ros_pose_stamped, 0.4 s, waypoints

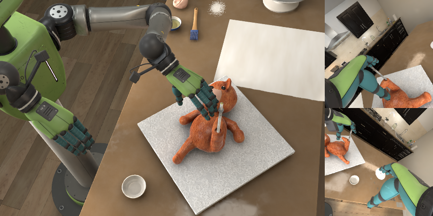R 444 -128 421, 0 0 -100, 100 8 0, 96, tips 15 -12 123, 21 106 124, 4 106 125, -13 107 122, -28 104 102. L 642 154 310, 34 -5 -94, -93 15 -34, 96, tips 15 12 123, 21 -106 124, 4 -106 125, -13 -106 122, -28 -104 102. Camera 917 -314 1183, -35 41 -84, 83 55 -8
right_pose: {position: {x: 0.4442, y: -0.1283, z: 0.4214}, orientation: {x: -0.678, y: -0.735, z: 0.000, w: 0.000}}
right_gripper: {position: 0.0960}
right_thumb: {thumb_x: 0.0149, thumb_y: -0.0120, thumb_z: 0.1231}
right_index: {index_x: 0.0211, index_y: 0.1056, index_z: 0.1242}
right_middle: {middle_x: 0.0039, middle_y: 0.1063, middle_z: 0.1253}
right_ring: {ring_x: -0.0125, ring_y: 0.1067, ring_z: 0.1216}
right_little: {little_x: -0.0281, little_y: 0.1043, little_z: 0.1022}
left_pose: {position: {x: 0.6418, y: 0.1540, z: 0.3103}, orientation: {x: -0.638, y: 0.750, z: -0.131, w: 0.115}}
left_gripper: {position: 0.0960}
left_thumb: {thumb_x: 0.0151, thumb_y: 0.0123, thumb_z: 0.1230}
left_index: {index_x: 0.0213, index_y: -0.1056, index_z: 0.1241}
left_middle: {middle_x: 0.0038, middle_y: -0.1061, middle_z: 0.1254}
left_ring: {ring_x: -0.0127, ring_y: -0.1060, ring_z: 0.1219}
left_little: {little_x: -0.0281, little_y: -0.1044, little_z: 0.1022}

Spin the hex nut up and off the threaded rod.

right_pose: {position: {x: 0.4439, y: -0.1280, z: 0.4216}, orientation: {x: -0.677, y: -0.736, z: 0.000, w: 0.000}}
left_pose: {position: {x: 0.6531, y: 0.2148, z: 0.3115}, orientation: {x: -0.638, y: 0.750, z: -0.130, w: 0.115}}
left_thumb: {thumb_x: 0.0150, thumb_y: 0.0119, thumb_z: 0.1231}
left_index: {index_x: 0.0211, index_y: -0.1058, index_z: 0.1242}
left_middle: {middle_x: 0.0038, middle_y: -0.1068, middle_z: 0.1250}
left_ring: {ring_x: -0.0126, ring_y: -0.1069, ring_z: 0.1215}
left_little: {little_x: -0.0282, little_y: -0.1043, little_z: 0.1022}
